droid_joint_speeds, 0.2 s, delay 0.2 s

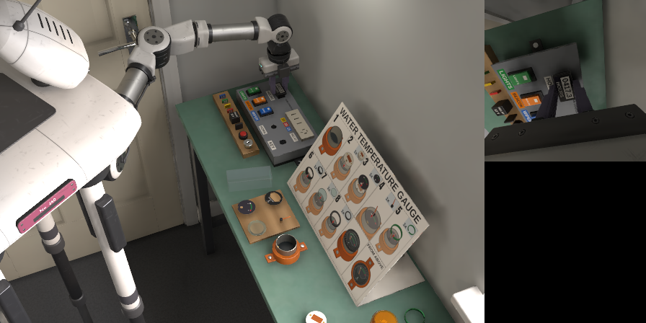R joints -28 98 103 66 77 82 -97, 880 -46 70, 0 -1 -100, 87 -49 1, 29. Torso joints 612. Base. Camera -347 -982 1514, 49 44 -76, 64 -77 -3

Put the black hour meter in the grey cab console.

[0.00, -0.01, 0.01, 0.00, 0.01, -0.01, 0.00, 1.00, 0.000, 0.000, 0.000, 0.00]
